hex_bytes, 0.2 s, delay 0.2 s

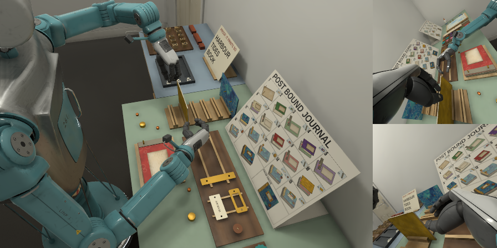R 26 682 615, -22 25 94, 97 -7 24, 20, tips 15 29 125, 21 64 125, 4 65 125. L -61 573 741, 0 100 0, -75 0 66, 6, tips 15 -36 125, 21 -57 125, 4 -57 125. Base. Camera 781, 0 74 67, 100 -1 0

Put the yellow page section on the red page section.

8087EC91D80C80082FC94800800800800800800800800800800800800800800800F00800800800800800800800800800800800800
